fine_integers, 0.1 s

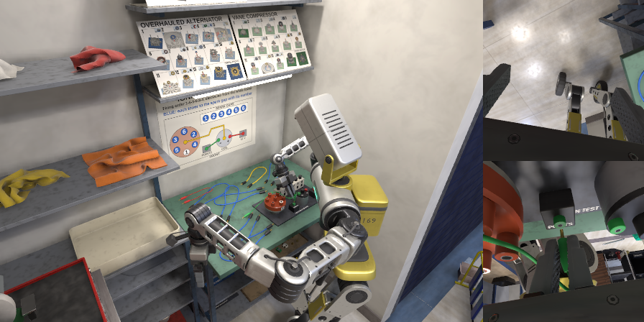R 141 -328 89, -42 40 -82, -69 -72 0, 10. L 495 278 270, 0 0 -100, 0 -100 0, 110. Base. Camera 342 911 1043, 4 -86 -52, -100 -5 -1
14147,-32800,8895,-25952,10430,8231,1020,49524,27784,26972,31410,14,-5,11000,0,0,0

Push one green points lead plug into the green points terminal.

14333,-33034,8434,-25950,10426,8238,6,49554,27787,26945,31411,12,-7,11000,-10,9,1
